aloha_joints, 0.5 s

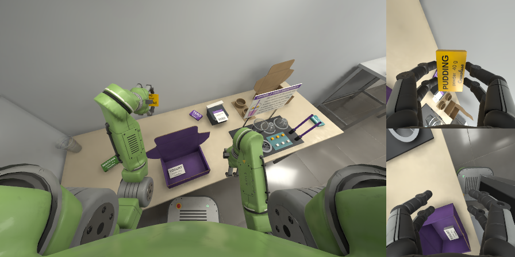R joints -4 -62 76 101 115 154 -61, 299 -181 146, 0 0 -100, -100 0 0, 70, tips 18 -43 147, 18 43 147, -18 43 147, -18 -43 147. L joints -1 -23 68 108 127 134 -53, 515 199 371, 73 3 -68, 68 -5 73, 49, tips 18 33 146, 18 -32 146, -18 -32 146, -18 33 146. Torso joints 746. Base. Head 0 57. Camera 101 0 780, 54 0 -84, 0 -100 0
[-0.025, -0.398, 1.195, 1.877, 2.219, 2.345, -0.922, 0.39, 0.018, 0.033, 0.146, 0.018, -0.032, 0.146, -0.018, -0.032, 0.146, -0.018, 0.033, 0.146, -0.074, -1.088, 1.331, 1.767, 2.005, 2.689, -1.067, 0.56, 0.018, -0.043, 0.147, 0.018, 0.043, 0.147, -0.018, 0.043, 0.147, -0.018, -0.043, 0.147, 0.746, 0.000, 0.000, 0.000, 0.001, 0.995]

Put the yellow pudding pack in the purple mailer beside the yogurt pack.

[-0.170, -0.712, 1.199, 2.304, 2.150, 2.476, -0.798, 0.27, 0.018, 0.024, 0.144, 0.018, -0.020, 0.143, -0.018, -0.021, 0.144, -0.018, 0.022, 0.144, -0.055, -1.094, 1.340, 1.765, 2.007, 2.688, -1.084, 0.56, 0.018, -0.044, 0.147, 0.018, 0.043, 0.147, -0.018, 0.044, 0.147, -0.018, -0.043, 0.147, 0.746, 0.000, 0.000, 0.000, 0.002, 0.995]
